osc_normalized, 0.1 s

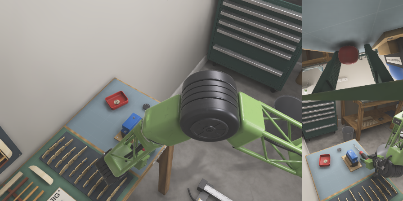R 826 32 872, -20 -79 -58, 97 -25 0, 50. Base. Camera 599 541 1886, 24 -57 -79, -93 -37 -1

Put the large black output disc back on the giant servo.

[0.002, -0.006, 0.057, 0.000, 0.000, 0.000, 0.03, 0.000, 0.000, 0.000]
